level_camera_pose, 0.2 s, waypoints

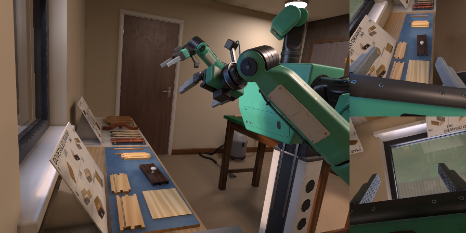R -49 -43 1213, -76 59 -28, 32 -3 -95, 110. L 80 59 663, -49 47 73, 87 30 39, 110. Base. Camera 506, 2 19 98, 100 -9 0
R488489553424559472532497405110 L520515416451547573587530539110 B500500500

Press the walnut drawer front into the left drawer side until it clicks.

R488489553424559473532497405110 L520515415451547573587530539110 B489490425
